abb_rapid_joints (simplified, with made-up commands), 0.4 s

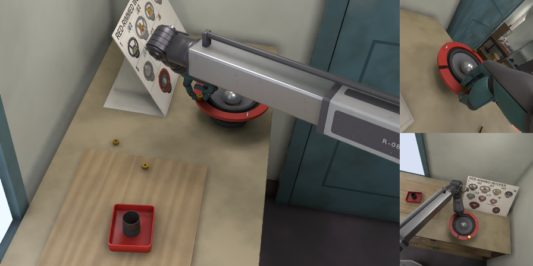R joints 13 85 322 -29 -109 126, 749 -253 114, -1 0 -100, -79 -61 1, 15, tips 16 32 121, 24 63 122, 6 62 123, -8 29 65, -17 31 57. Torso joints 703. Base. Camera 383 818 1059, 23 -68 -70, -92 -37 7
MoveAbsJ [12.5,85.0,321.6,-29.5,-108.6,126.1], v10, fine, tool0;
g_MoveTo 15.1;
Set_thumb [15.9,32.3,121.2];
Set_index [23.6,62.7,122.2];
Set_middle [6.1,62.0,123.1];
Set_ring [-7.9,28.9,64.7];
Set_little [-17.5,31.3,56.8];
Set_torso [703.4];
Set_base [0.0,0.0,0.0];

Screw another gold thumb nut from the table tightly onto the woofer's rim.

MoveAbsJ [12.1,84.9,310.5,-31.6,-105.5,120.7], v150, fine, tool0;
g_MoveTo 21.9;
Set_thumb [15.9,29.9,120.7];
Set_index [23.6,66.5,123.1];
Set_middle [6.1,66.7,123.0];
Set_ring [-8.8,30.0,70.6];
Set_little [-17.4,31.1,62.1];
Set_base [0.1,0.0,0.0];
